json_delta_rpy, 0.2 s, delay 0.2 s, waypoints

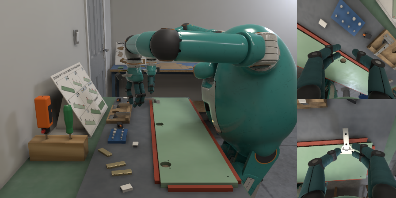R 367 -360 107, 0 -3 -100, -1 -100 3, 27, tips 0 -22 145, 12 21 146, -12 21 146. L 450 49 157, 0 0 -100, 56 -83 0, 28, tips 0 23 145, 12 -22 146, -12 -22 146. Base. Camera 413 1071 461, -2 -96 -27, -100 2 1

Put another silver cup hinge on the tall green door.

{"right": {"position": {"x": -0.2, "y": -0.1, "z": 8.8}, "rotation": {"roll": 0.0, "pitch": 0.1, "yaw": 0.0}, "grip": 0.22, "thumb": {"thumb_x": 0.0, "thumb_y": -0.8, "thumb_z": 0.0}, "index": {"index_x": 0.0, "index_y": 0.8, "index_z": 0.0}, "middle": {"middle_x": 0.0, "middle_y": 0.8, "middle_z": 0.0}}, "left": {"position": {"x": 29.0, "y": -50.6, "z": -10.0}, "rotation": {"roll": 0.1, "pitch": 0.2, "yaw": 46.2}, "grip": 0.23, "thumb": {"thumb_x": 0.0, "thumb_y": 0.2, "thumb_z": 0.4}, "index": {"index_x": 0.0, "index_y": -0.6, "index_z": -0.1}, "middle": {"middle_x": 0.0, "middle_y": -0.3, "middle_z": 0.1}}, "base": {"forward": -0.4, "left": -0.1, "turn_left": 0.0}}
